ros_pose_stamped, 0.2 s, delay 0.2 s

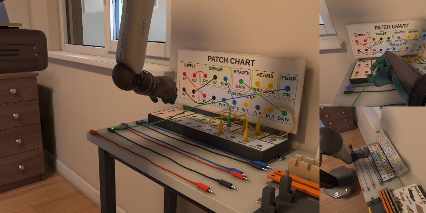R 527 5 118, 43 59 -69, 90 -34 27, 5, tips 16 32 124, 16 62 126, 6 44 74, -10 40 66, -21 39 59. Base. Camera -98 -701 332, 64 73 -25, 75 -66 1
pose: {position: {x: 0.5274, y: 0.0049, z: 0.1183}, orientation: {x: -0.726, y: -0.563, z: -0.380, w: 0.110}}
gripper: {position: 0.0052}
thumb: {thumb_x: 0.0156, thumb_y: 0.0323, thumb_z: 0.1239}
index: {index_x: 0.0159, index_y: 0.0615, index_z: 0.1257}
middle: {middle_x: 0.0062, middle_y: 0.0436, middle_z: 0.0740}
ring: {ring_x: -0.0103, ring_y: 0.0399, ring_z: 0.0664}
little: {little_x: -0.0213, little_y: 0.0394, little_z: 0.0593}
base: {forward: 0.0000, left: 0.0000, turn_left: 0.000}

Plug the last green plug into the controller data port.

pose: {position: {x: 0.5084, y: 0.0363, z: 0.0997}, orientation: {x: -0.636, y: -0.686, z: -0.317, w: 0.154}}
gripper: {position: 0.0055}
thumb: {thumb_x: 0.0155, thumb_y: 0.0323, thumb_z: 0.1239}
index: {index_x: 0.0158, index_y: 0.0622, index_z: 0.1252}
middle: {middle_x: 0.0061, middle_y: 0.0437, middle_z: 0.0739}
ring: {ring_x: -0.0103, ring_y: 0.0398, ring_z: 0.0663}
little: {little_x: -0.0210, little_y: 0.0395, little_z: 0.0594}
